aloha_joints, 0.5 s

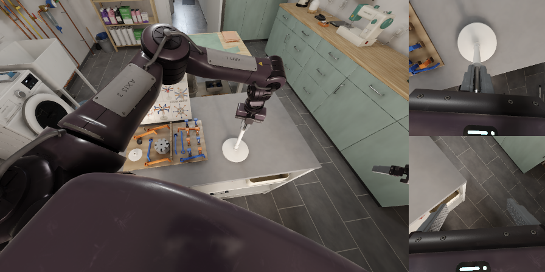R joints 26 119 -32 129 -51 -9 123, 431 -467 1223, 51 -23 -83, -12 -97 20, 110. L joints 100 2 -113 68 -73 17 163, 540 -10 1098, 0 0 -100, 11 -99 0, 10. Torso joints 913. Base. Head 22 57. Camera 121 22 1610, 50 20 -84, 37 -93 0
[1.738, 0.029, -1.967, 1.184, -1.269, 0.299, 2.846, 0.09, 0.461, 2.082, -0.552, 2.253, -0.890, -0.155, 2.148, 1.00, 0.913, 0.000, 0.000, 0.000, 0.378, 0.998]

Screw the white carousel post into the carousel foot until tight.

[1.730, 0.028, -1.970, 1.180, -1.265, 0.293, 2.845, 0.00, 0.462, 2.082, -0.552, 2.253, -0.890, -0.155, 2.148, 1.00, 0.913, 0.000, 0.000, 0.000, 0.381, 0.999]
